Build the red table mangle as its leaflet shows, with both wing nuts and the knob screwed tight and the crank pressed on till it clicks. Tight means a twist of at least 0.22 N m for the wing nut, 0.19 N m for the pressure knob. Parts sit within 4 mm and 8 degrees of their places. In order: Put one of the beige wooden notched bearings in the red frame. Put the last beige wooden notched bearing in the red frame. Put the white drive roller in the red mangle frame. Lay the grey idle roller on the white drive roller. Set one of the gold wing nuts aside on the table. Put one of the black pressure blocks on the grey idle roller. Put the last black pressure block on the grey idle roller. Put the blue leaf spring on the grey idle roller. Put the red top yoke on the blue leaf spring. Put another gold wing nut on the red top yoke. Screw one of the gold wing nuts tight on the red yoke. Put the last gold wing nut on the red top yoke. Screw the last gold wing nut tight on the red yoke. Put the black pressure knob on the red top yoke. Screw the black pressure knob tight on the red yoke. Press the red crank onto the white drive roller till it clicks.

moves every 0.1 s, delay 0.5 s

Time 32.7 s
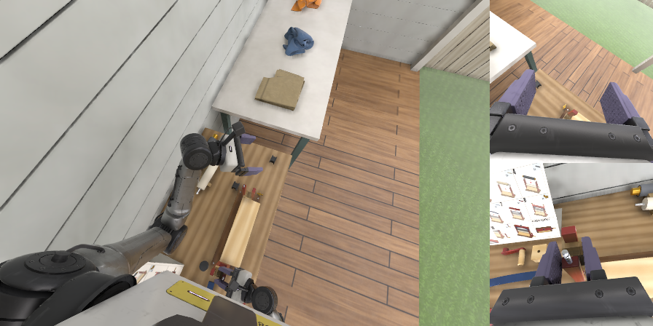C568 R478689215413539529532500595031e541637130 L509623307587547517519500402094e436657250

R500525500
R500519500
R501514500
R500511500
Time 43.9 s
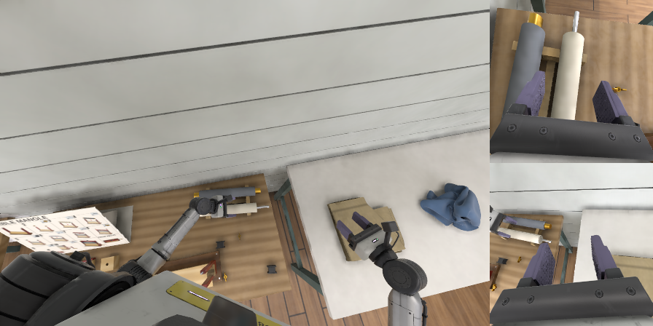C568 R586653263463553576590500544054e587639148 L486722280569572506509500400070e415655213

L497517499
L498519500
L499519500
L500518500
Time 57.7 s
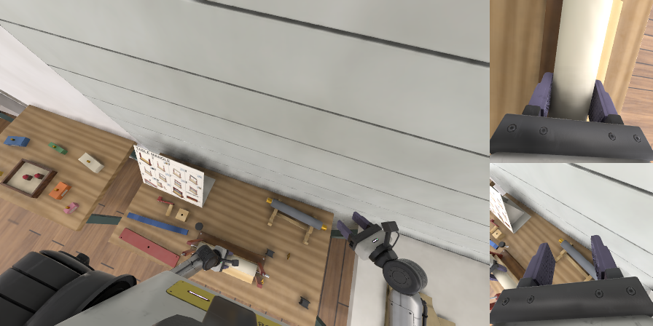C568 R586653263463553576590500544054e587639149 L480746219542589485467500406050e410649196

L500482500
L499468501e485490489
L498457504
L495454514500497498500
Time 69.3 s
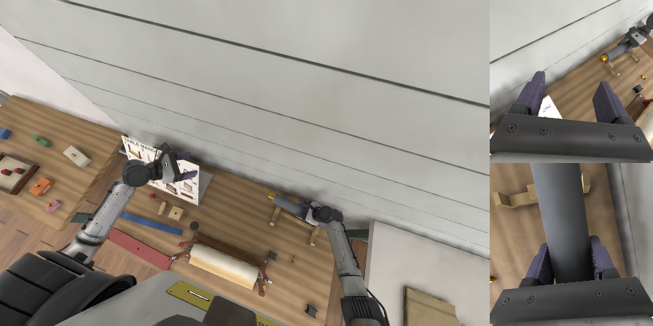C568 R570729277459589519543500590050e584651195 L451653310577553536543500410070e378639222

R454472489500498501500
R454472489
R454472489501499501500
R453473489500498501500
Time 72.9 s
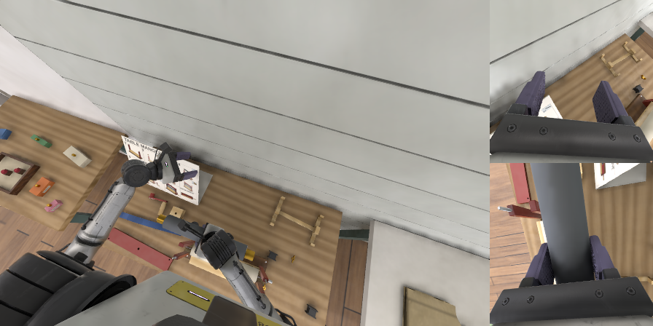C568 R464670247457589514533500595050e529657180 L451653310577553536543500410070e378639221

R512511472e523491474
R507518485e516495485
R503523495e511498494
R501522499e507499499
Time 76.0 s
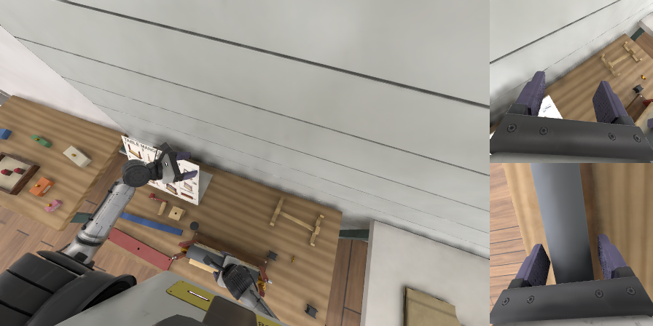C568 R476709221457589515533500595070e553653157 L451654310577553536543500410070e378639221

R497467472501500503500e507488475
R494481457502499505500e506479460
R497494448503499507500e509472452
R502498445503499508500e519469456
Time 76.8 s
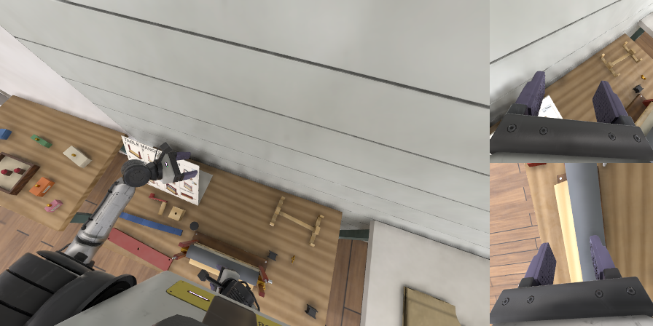C568 R475694210453587516532500595050e555647146 L451653310577553536543500410070e378639221

R541518475503499509500
R545522485503498509500e555489524
R545525495502498508500e552496536
R546529503502499508500
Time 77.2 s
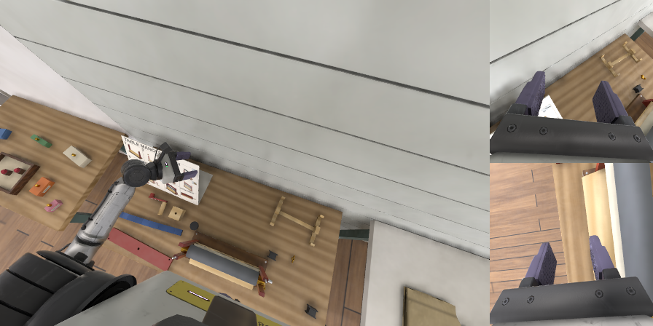C568 R479694188443580518530500595050e568634131 L451653310577553536543500410070e378639222

R543531510502499507500
R541533515502499506500
R538532519502499506500
R535532520501499505500
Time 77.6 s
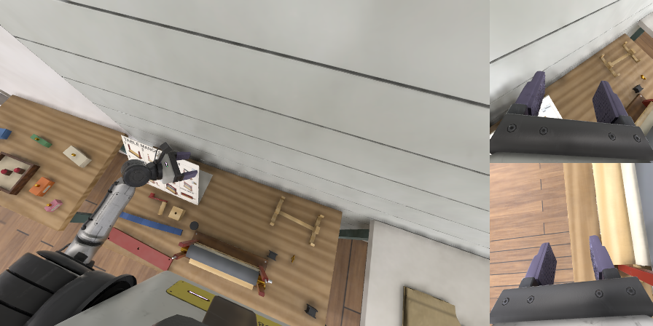C568 R496700176432571520528500596050e589626134 L451653310577553536543500410070e378639222

R530528519501499504500
R522522515501499503500
R513514509
hold
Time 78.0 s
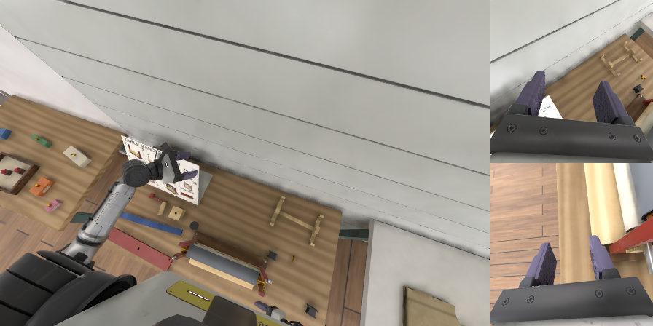C568 R514713180425563521527500596050e606628154 L451654310577553536543500410070e378639221

R501501500
hold
hold
R494510502499500498500
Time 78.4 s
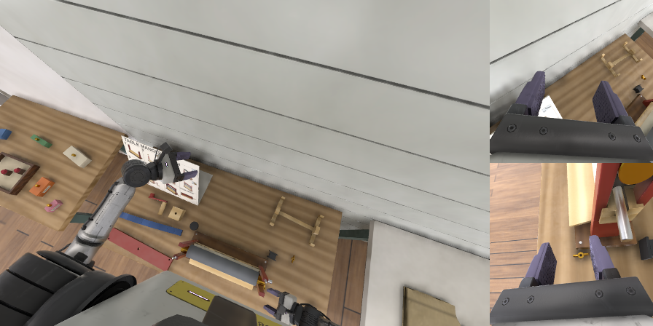C568 R527725188421557522526500597050e611632174 L451654310577553536543500410070e378639221

R488520503498500496500
R485526504498500495500
R487527503499500494500
R493525502
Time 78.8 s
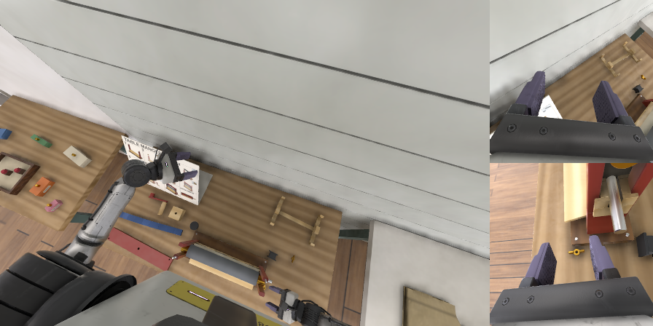C568 R528726189421557521526500597050e611632176 L451654310577553536543500410070e378639221

R496521500
R499519501
R500517500
R500510500
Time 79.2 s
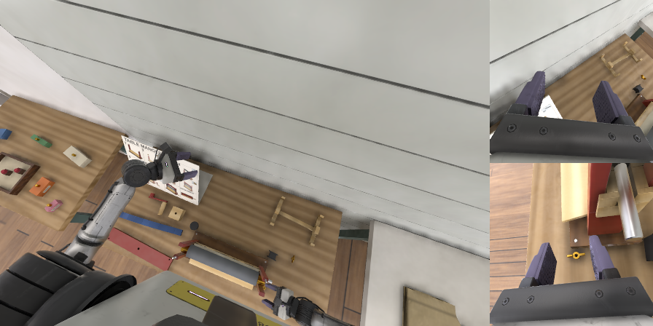C568 R524733190424561520526501597050e606637177 L451654310577553536543500410070e378639221

hold
R500500500
hold
R499500500500500500460
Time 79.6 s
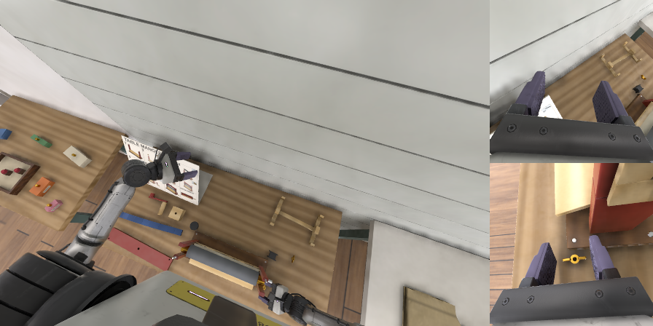C568 R522743190426564520526500597050e598643179 L451654310577553536543500410070e378639221

R500500500500500500460
R500500500500500500460
R500500500500500500460
R500500500500500500464
hold
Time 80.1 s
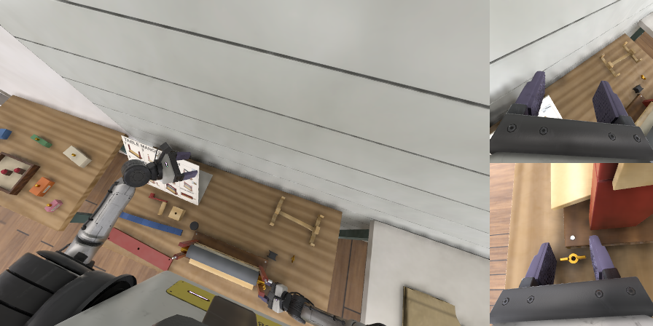C568 R522745190426564520526500597050e596644180 L451654310577553536543500410070e378639221

hold
hold
R500489500
R501479499
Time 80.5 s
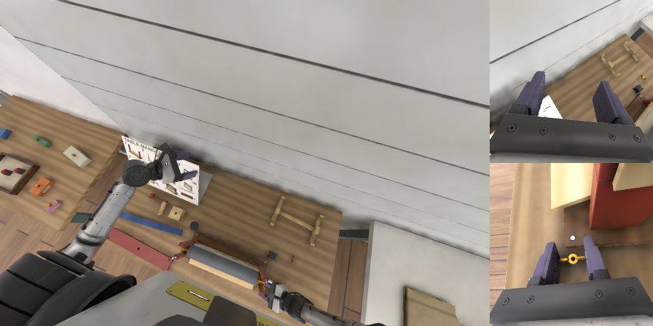C568 R522745190426564520526500597035e596644180 L451654310577553536543500410070e378639221

R508477493
R515482487499502500500
R525492480500503500500
R532501475500504500500
R530504477500504500500
R521503483500503500500
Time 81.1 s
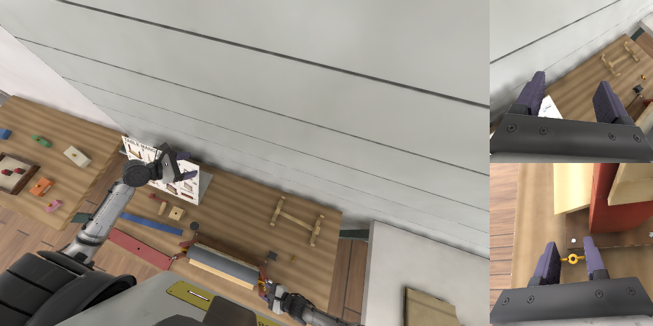C568 R522741190426564520526500597035e599642178 L451654310577553536543500410070e378639221

R510502492
hold
hold
R500500500
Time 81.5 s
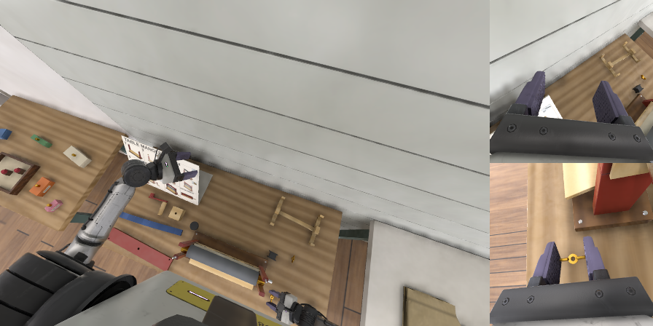C568 R532737183427564523529500596035e606636172 L451654310577553536543500410070e378639222

hold
hold
R500507500
R500514500500501500500
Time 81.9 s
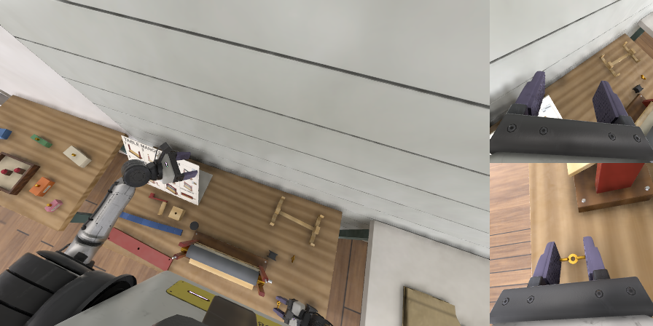C568 R537738178427564525532500595035e607634170 L451654310577553536543500410070e378639222

R499515501
R500512500
R501509500
R500508500
R499505500
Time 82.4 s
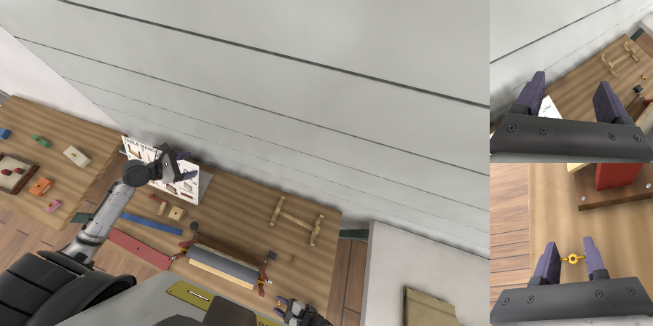C568 R538740178427564525532500595035e606635170 L451654310577553536543500410070e378639222

hold
hold
R501501500500500500515
hold
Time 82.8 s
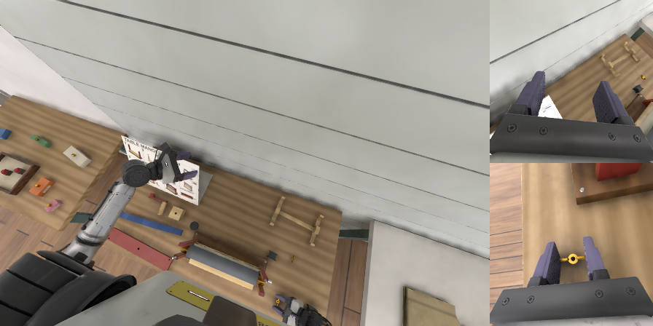C568 R538745178428564525533500594035e601639172 L451654310577553536543500410070e378639221

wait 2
R500500500
hold
R500498500
R500488500
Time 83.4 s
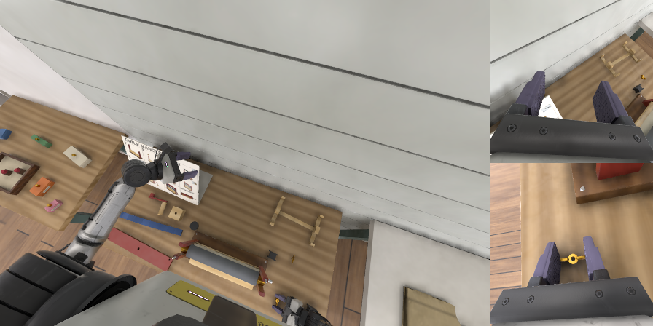C568 R537745178427564525533500594036e601640172 L451654310577553536543500410070e378639221

R501478502500500500504
R502471512
R502470525500501501500
R503477540501503502500
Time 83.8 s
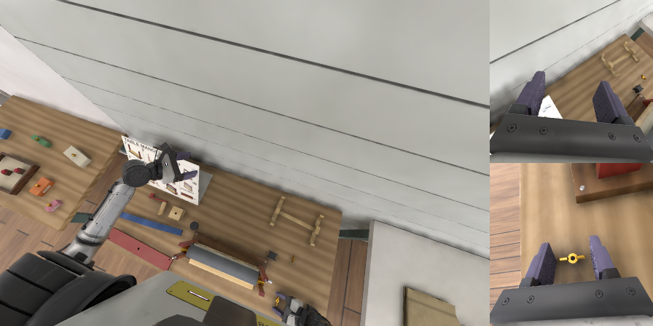C568 R537745178427564525533500594050e601640172 L451654310577553536543500410070e378639221

R504485549502503503500
R504489553502503504500e511498534
R504490554501503504500e510497539
R504490552501503503500e508496537
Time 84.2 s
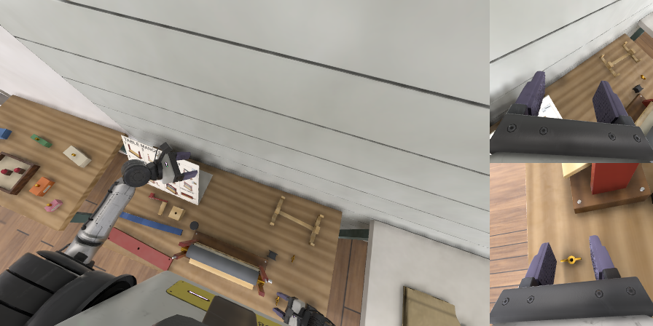C568 R538736181428564525533500594051e607634171 L451654310577553536543500410070e378639222

R504490547501503502500e506495535
R503492538501502502500
R502495527501502502500
R501498513
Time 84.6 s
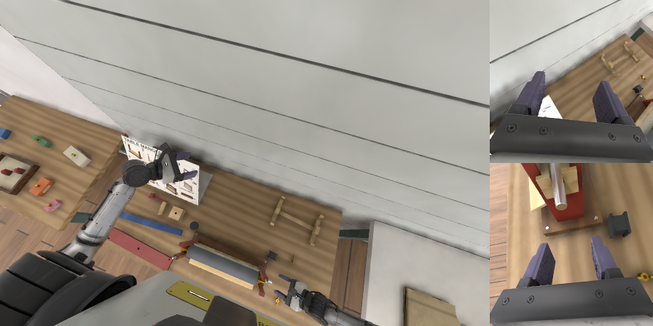C568 R539729202426561530537500593054e613630179 L451653310577553536543500410070e378639222

hold
hold
hold
R495509503501500501500
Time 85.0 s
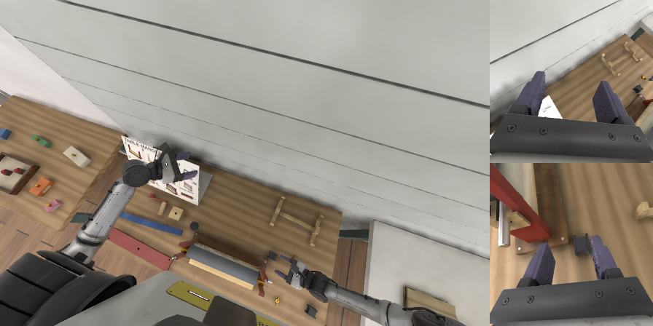C568 R540726220425558533540500592054e616629194 L451653310577553537543500410070e378639221

R491518505501500503500
R487523507502500504500
R489523506502499503500
R493522503
R496520502
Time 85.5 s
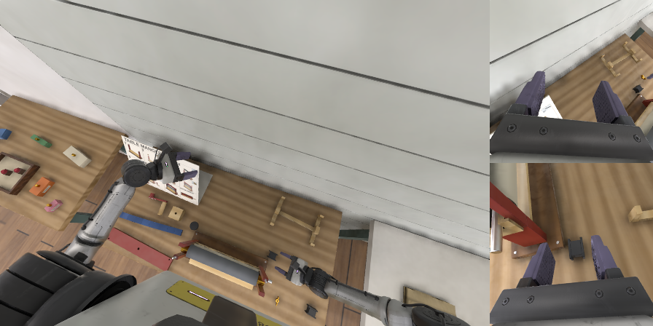C568 R540725222425557534541500591054e616629196 L451654310577553536543500410070e378639221

R498518501
R499516501
R499510500
hold
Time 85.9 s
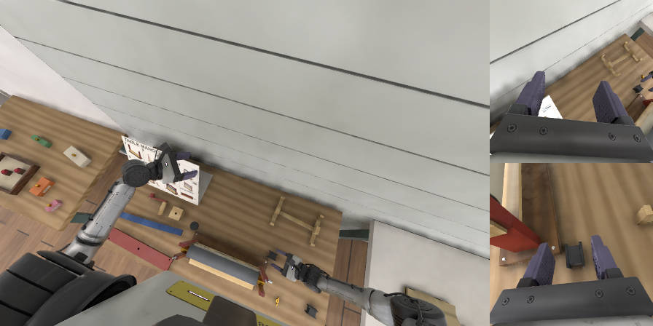C568 R536734224422553535541500591054e608636201 L451653310577553536543500410070e378639221

hold
hold
hold
hold
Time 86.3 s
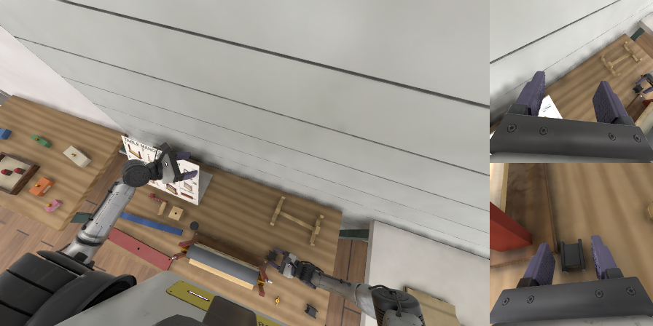C568 R535742225422552535540500591054e601641203 L451653310577553536543500410070e378639221

R500500501500501500494
hold
R500500500500500500500
R500500500500500500494
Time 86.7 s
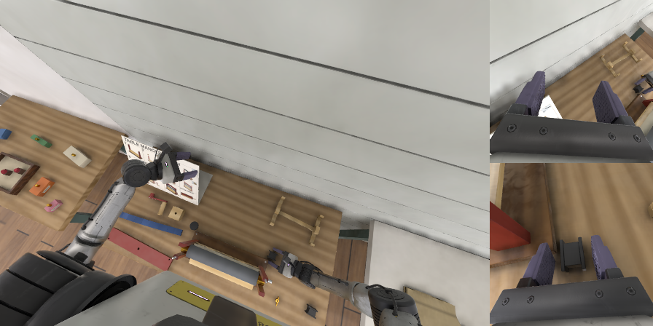C568 R535743225422553535540500591054e600642203 L451654310577553536543500410070e378639221

R500500500500500500494
R500500500500500500494
R500500500500500500494
R500500500500500500494
R500500500500500500494
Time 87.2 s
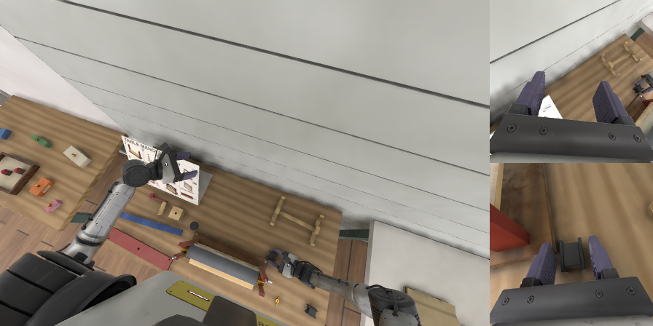C568 R535743225423553535541500591048e600642203 L451654310577553536543500410070e378639222

R500500500500500500494
hold
R500500500500500500494
hold
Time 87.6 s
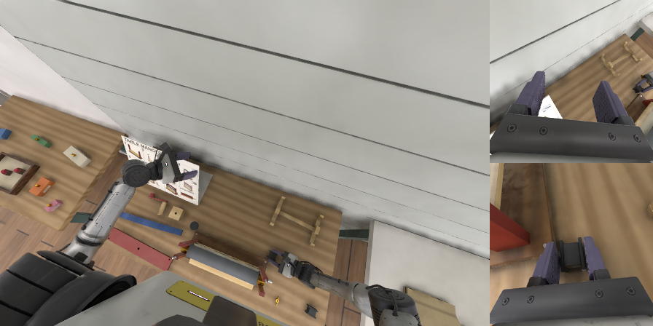C568 R535743225423553535541500591036e600642203 L451654310577553536543500410070e378639222

hold
R500489500
R501477498
R505471493500503500500
R508471484500506501500
R511471471500511501500
R516472463500516501500
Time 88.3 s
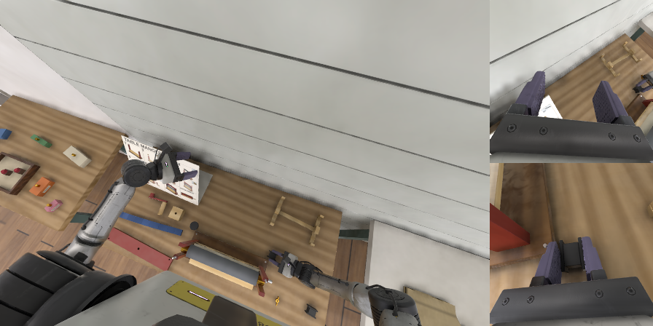C568 R535743225423553535541500591031e600642203 L451654310577553536543500410070e378639221

R518472460500519500500
R516472464501519500500
R513471469501519500500
R511470474501520500500
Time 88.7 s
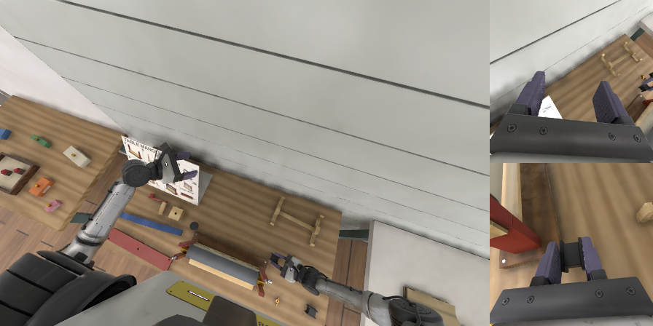C568 R536732222424553538545500589031e609635196 L451653310577553536543500410070e378639221

R508470478500520500500
R505470481500519500500
R501470486500519500500
R498469488501520500500e499488482
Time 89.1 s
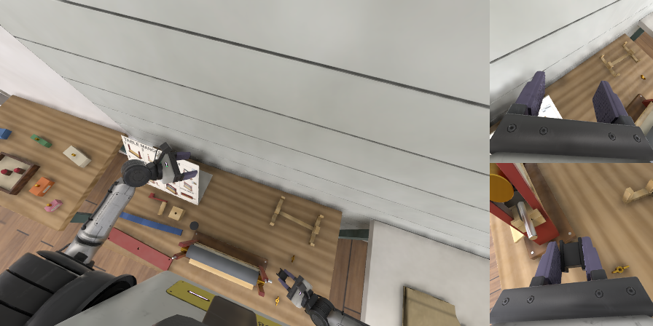C568 R543720207436553555565500576031e615626172 L451654310577553536543500410070e378639222

R494469490501520501500
R490469492501519500500
R485469494500519500500
R480470495500519500500
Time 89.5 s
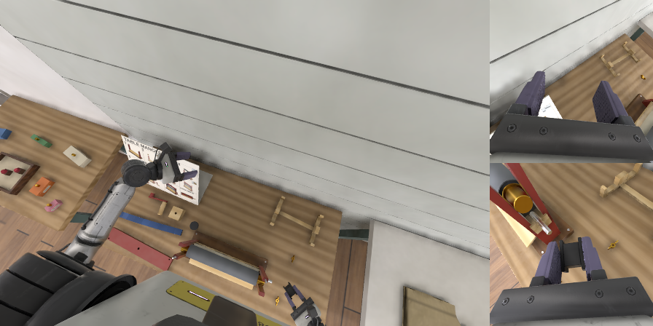C568 R547707197454553571584500554031e617617156 L451654310577553536543500410070e378639222

R475470496501519500500
R471470497501519500500
R465471496500519500500
R461472495500519500500
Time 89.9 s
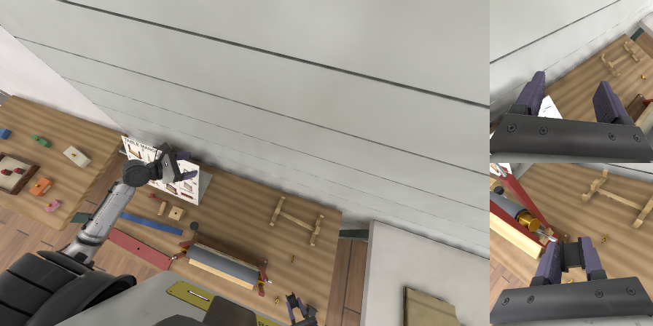C568 R545694193476553581596500529031e615613149 L451654310577553536543500410070e378639221

R458473495500518500500
R458476495501516501500
R466482496501513501500
R476488497500509500500e467509491
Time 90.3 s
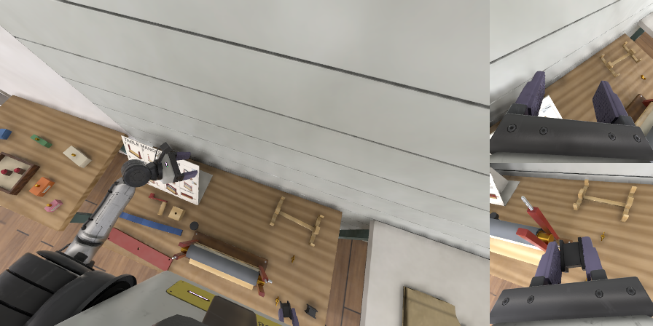C568 R535681191499553585600500501031e606617140 L451654310577553536543500410070e378639222

R488493499
hold
hold
hold
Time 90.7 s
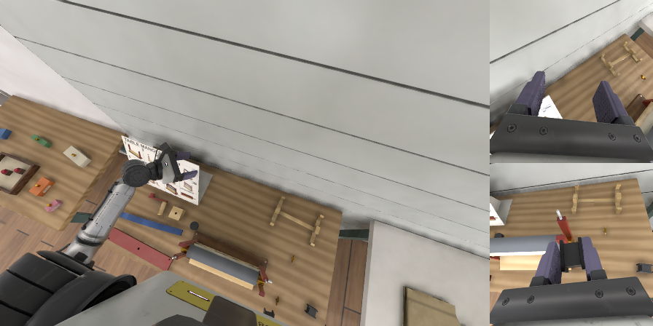C568 R519670188521553582597500475031e585625129 L451654310577553536543500410070e378639222

R504501511
R508502523
R513502536
R515503541
